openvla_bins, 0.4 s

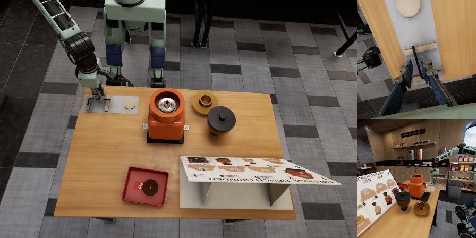R -330 -98 938, -8 46 89, -1 89 -46, 21. Base. Camera 850, 8 -46 -89

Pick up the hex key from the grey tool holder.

127 134 138 128 128 128 26 128 128 128
